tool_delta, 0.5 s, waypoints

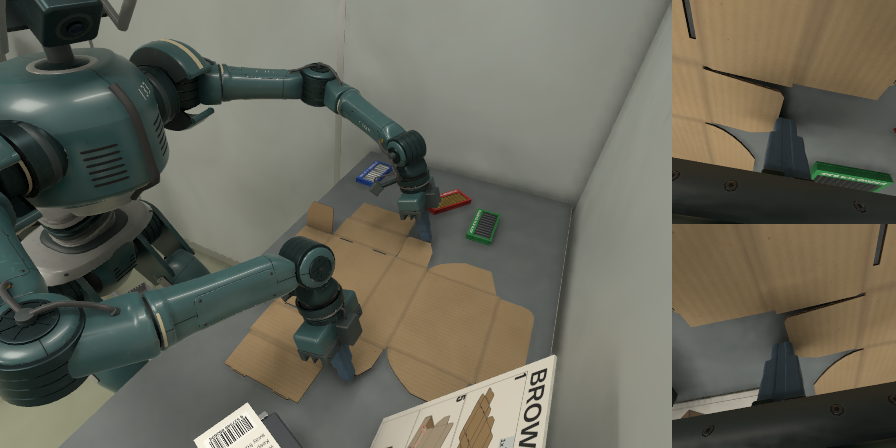R 31 574 377, 29 94 -17, 48 1 88, 0. L 216 572 720, 31 94 -15, 47 -1 88, 0. Base. Camera 596, 2 60 80, 100 -3 0

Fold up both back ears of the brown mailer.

R485529454488500503500 L485471456511500497500 B500500500
